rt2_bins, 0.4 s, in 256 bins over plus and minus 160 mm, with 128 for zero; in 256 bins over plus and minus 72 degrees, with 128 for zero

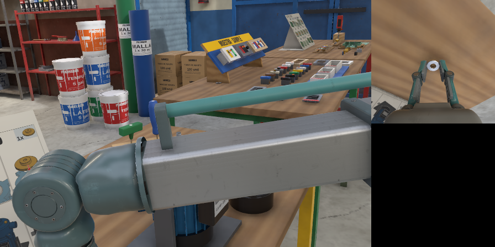R 796 461 42, 0 0 -100, -53 85 0, 28. Base. Camera 490 680 451, 50 -81 -31, -86 -51 -5

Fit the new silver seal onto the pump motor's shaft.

0 132 76 179 128 128 128 190 128 128 128
